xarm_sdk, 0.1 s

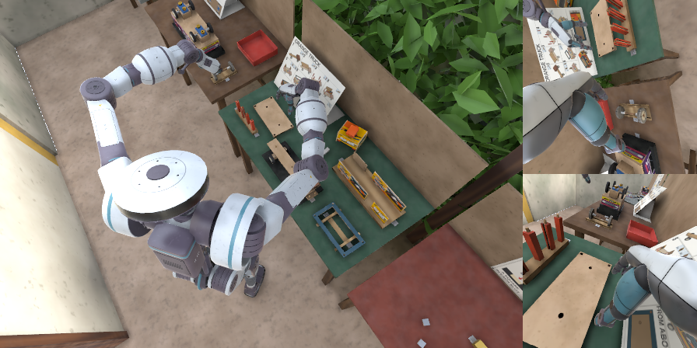R 863 -82 61, -18 16 -97, 68 73 0, 71, tips 21 -4 153, 21 120 155, 9 54 93. L 895 330 229, 61 39 -69, -7 89 44, 71, tips 22 4 153, 21 -120 155, 9 -54 93. Base. Camera -184 -426 1574, 37 20 -91, 30 -95 -9
right.set_servo_cartesian([862.7, -82.4, 61.0, -179.7, -13.6, 137.2])
right.set_gripper_position(508)
right.move_thumb(21.5, -4.3, 152.9)
right.move_index(21.2, 120.2, 154.8)
right.move_middle(8.5, 54.3, 92.7)
left.set_servo_cartesian([895.0, 329.7, 228.5, 147.3, 34.9, 164.3])
left.set_gripper_position(507)
left.move_thumb(21.6, 4.3, 152.9)
left.move_index(21.4, -120.2, 154.7)
left.move_middle(8.8, -53.8, 92.8)
base.move(0.0, 0.0, 0.0)

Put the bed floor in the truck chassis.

right.set_servo_cartesian([863.1, -82.5, 61.3, -179.8, -13.6, 137.1])
right.move_thumb(21.5, -4.4, 152.9)
right.move_index(21.4, 120.2, 154.5)
right.move_middle(8.6, 54.3, 93.1)
left.set_servo_cartesian([878.4, 270.7, 203.8, 152.5, 27.7, 162.2])
left.set_gripper_position(506)
left.move_thumb(21.2, 5.0, 153.1)
left.move_index(21.1, -119.6, 154.6)
left.move_middle(8.8, -53.8, 92.9)
